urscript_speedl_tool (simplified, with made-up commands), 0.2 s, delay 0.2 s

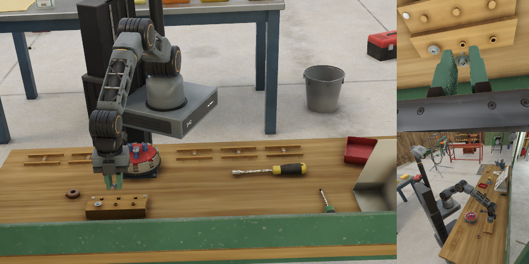R -273 841 1215, 0 100 -1, 100 0 -1, 19. Base. Camera 1740, -2 49 87, 100 4 0

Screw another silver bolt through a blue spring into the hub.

speedl(in_tool([0.216, 0.057, -0.014, 0.00, 0.00, 0.00]), a=5)
rq_move(255)
set_base([0.000, 0.000, 0.00])
